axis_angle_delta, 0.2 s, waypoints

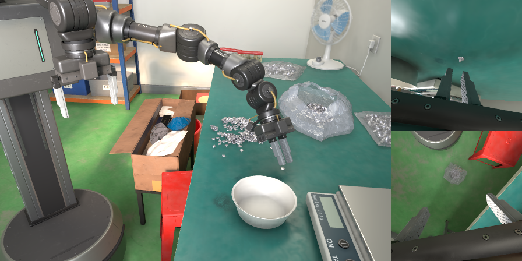R 511 83 257, 0 0 -100, 0 100 0, 110. L 765 543 38, 65 -12 -75, 17 98 0, 18. Camera 1179 -122 553, -69 54 -49, 62 79 0

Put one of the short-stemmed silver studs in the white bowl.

right position: 0.0 -0.1 0.0
left position: -0.1 0.1 -2.2; rotation: 0.08 -0.99 0.11 0.2
